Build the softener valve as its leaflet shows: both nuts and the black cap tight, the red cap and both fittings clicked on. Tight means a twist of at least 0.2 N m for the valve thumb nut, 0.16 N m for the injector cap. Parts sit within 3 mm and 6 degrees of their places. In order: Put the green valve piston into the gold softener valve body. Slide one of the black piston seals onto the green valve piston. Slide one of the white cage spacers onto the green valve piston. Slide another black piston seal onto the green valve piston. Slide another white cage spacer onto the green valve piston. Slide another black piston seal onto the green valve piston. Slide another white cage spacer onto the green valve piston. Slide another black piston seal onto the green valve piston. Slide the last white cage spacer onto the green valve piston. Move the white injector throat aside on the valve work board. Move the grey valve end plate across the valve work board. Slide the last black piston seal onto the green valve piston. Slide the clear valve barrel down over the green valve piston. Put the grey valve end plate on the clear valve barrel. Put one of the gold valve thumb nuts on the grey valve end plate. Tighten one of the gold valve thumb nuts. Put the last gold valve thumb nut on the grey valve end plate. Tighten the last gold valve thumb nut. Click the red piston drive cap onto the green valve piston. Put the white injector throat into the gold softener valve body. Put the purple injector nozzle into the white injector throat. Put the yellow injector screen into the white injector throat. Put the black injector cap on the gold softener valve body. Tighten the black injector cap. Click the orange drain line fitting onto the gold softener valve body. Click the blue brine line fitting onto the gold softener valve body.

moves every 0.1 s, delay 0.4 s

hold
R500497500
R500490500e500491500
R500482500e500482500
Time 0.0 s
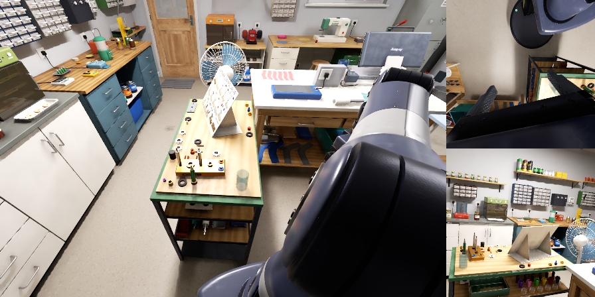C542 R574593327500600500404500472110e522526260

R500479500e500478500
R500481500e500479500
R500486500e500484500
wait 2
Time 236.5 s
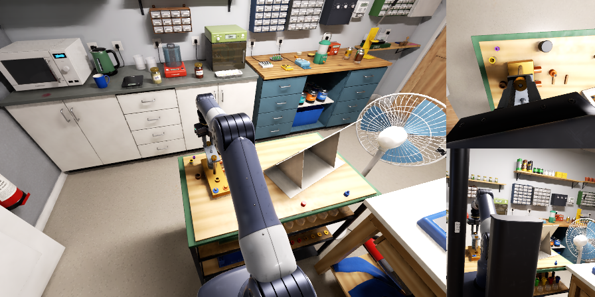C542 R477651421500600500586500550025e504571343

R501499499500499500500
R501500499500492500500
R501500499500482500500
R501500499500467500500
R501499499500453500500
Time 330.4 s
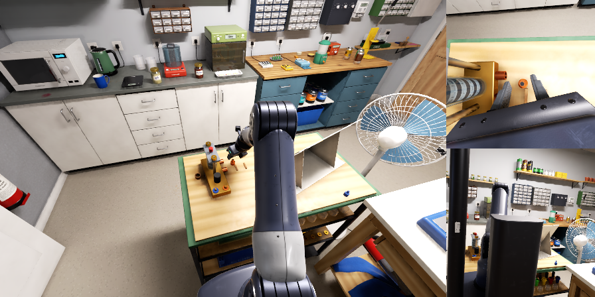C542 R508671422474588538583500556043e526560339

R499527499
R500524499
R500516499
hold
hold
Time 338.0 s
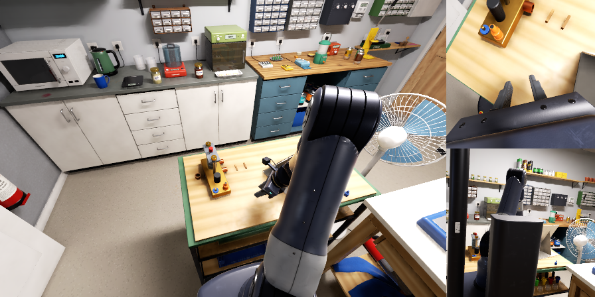C542 R540668365458588523549500587038e550541314

R552501498499503500500
R554501501499503499500
R553501504500503499500
R552501507500503500500
R552501509500503500500
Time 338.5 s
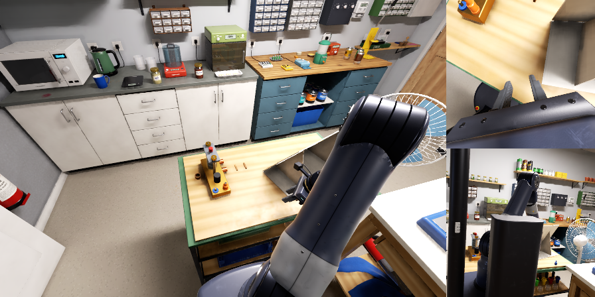C542 R569668361460588526554500584038e566545311

R551501510500503499500
R550501512500503499500
R551500513500503500500
R551500513500503500500
R550501513501503499500
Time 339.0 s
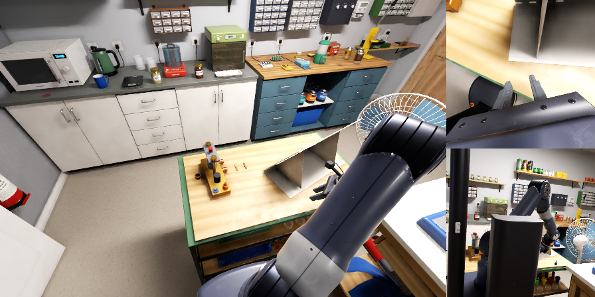C542 R598669365461588527558501581038e580555311

R549501513501503499500
R541502511500503500500
R531503508
R516502504501501499500
R504500501
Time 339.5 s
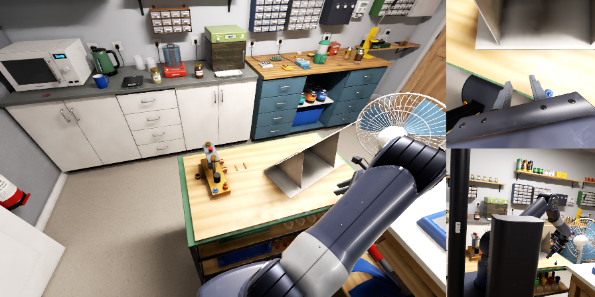C542 R627669373463588529563500578038e593572314

hold
hold
hold
hold
hold
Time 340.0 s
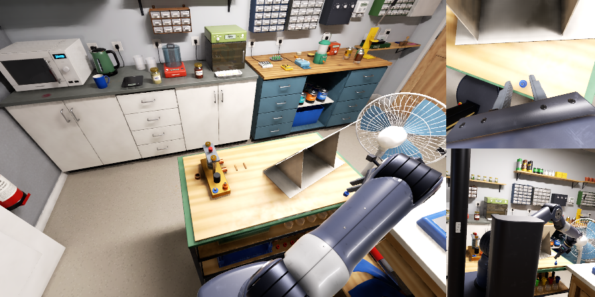C542 R638670376464588531565500576038e597580315

R498499500
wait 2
R499499499
hold
R499507499
R499520499
R498526499
R499524499
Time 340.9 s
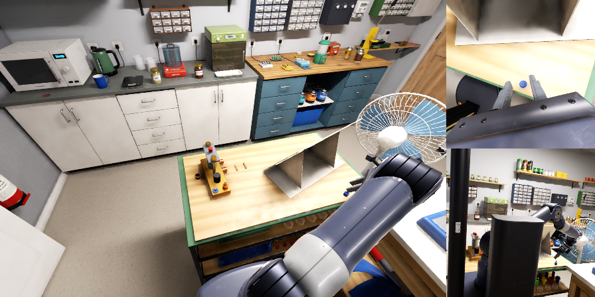C542 R637670376464588531565500576038e597580315

R499516499
hold
R499501500
R499499500500500500462
hold
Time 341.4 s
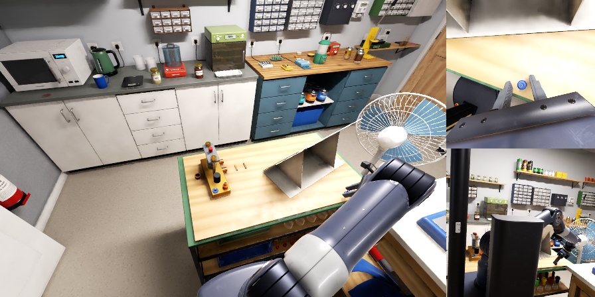C542 R637682376464588531565500576038e599586316

hold
hold
hold
hold
hold
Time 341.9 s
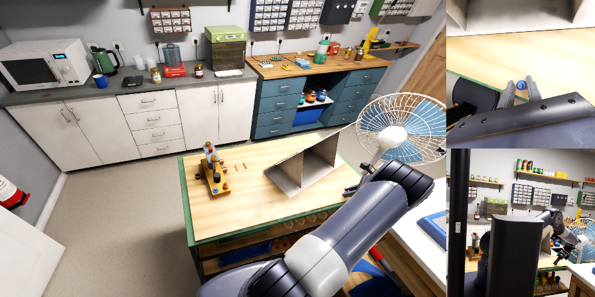C542 R637682376464588531565500576020e599586316

hold
R486494496500499500500
R472488493500497500500
R459487491500496499500
R452491490499495500500
R450492489499495500500
R450492489500495500500
R449492488500495501500
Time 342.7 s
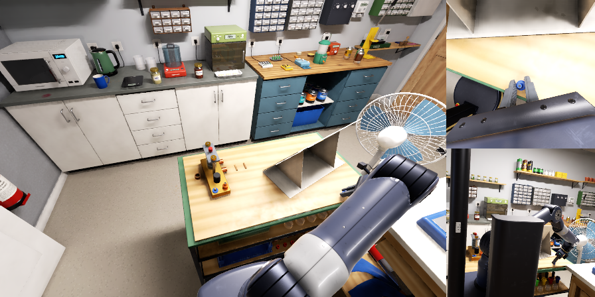C542 R629679374463588530563500578019e594575315

R449492488500495501500
R450493489500495500500
R449492489500495500500
R448492490500495501500
R449492491500495501500
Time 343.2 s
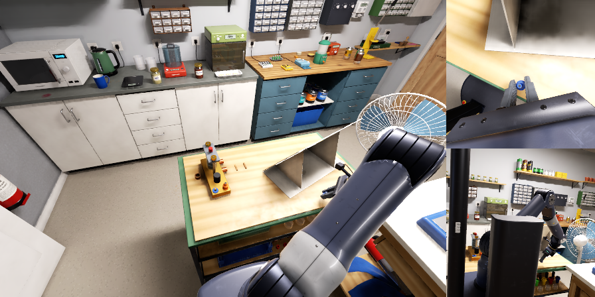C542 R602675367461588526555500583019e581559314

R450492493499495500500
R450492496500494500500
R448493499500494501500
R449493502500495501500
R449492504500495500500
